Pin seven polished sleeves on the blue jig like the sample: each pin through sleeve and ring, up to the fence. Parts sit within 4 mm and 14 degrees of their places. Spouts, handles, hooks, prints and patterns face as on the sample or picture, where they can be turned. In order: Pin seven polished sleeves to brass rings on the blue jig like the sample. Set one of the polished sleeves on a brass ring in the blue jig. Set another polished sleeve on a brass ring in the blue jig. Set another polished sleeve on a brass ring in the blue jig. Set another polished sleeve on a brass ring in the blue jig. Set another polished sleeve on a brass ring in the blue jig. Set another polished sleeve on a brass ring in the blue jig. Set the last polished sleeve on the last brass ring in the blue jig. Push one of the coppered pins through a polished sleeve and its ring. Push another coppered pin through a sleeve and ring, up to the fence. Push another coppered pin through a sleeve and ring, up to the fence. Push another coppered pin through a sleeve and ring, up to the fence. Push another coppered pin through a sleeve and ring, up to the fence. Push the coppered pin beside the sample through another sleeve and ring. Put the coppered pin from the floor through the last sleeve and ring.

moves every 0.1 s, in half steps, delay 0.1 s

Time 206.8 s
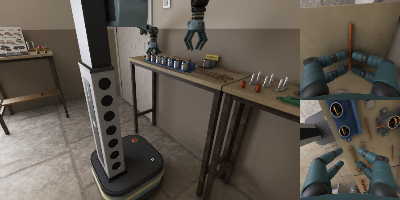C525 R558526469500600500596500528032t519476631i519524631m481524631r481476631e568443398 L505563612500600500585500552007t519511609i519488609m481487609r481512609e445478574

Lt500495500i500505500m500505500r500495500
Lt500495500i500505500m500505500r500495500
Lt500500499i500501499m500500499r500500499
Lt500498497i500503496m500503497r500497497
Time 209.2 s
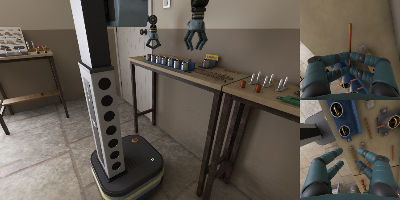C525 R558526469500600500596500528032t519476631i519524631m481524631r481476631e568443398 L504542578500600501600500506000t519506609i519494609m481494608r481506608e429468576

L496496353499560501500
L496498353499560501500e533502502
L496498353499560501500e544502502
L494500354497558500500
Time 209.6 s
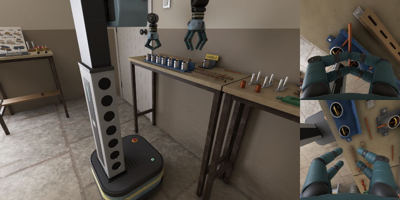C525 R558526469500600500596500528032t519476631i519524631m481524631r481476631e568443398 L503542554500600501596500472000t519506609i519494609m481494608r481506608e431469576

L495500356497558500500
L494500354497560500500
L495498356499560501500
L494498360499558501500
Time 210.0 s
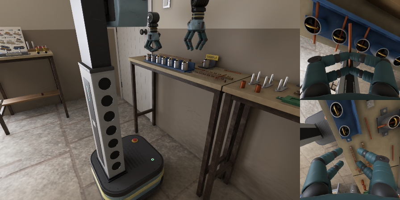C525 R558526469500600500596500528032t519476631i519524631m481524631r481476631e568443398 L502542531500600501581500441000t519506609i519494609m481494608r481506608e441470576

L495500370499552501500
L494500397497542500500
L495502426499530499500
L496512459m500513489e534506486
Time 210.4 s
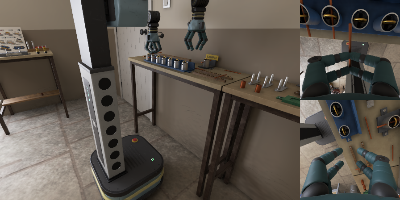C525 R558526469500600500596500528032t519476631i519524631m481524631r481476631e568443398 L502542510500600500561501421000t519506609i519494609m481494608r481506608e457474572

L497526480
L499544493
L499556499
L497550500
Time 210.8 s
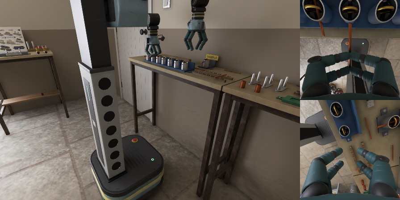C525 R558526469500600500596500528032t519476631i519524631m481524631r481476631e567443398 L502545507500600500557500418000t519506609i519494609m481494608r481506608e462476570

L497536500
L497520500500502500500
hold
hold
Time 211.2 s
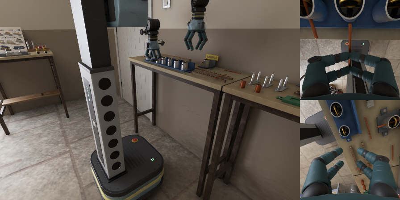C525 R558526469500600500596500528032t519476631i519524631m481524631r481476631e567443398 L502553507500600500557500418000t519506609i519494609m481494608r481506608e462479569

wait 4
L497500500
hold
hold
L499500501
L501500504
L506500506
L507498507
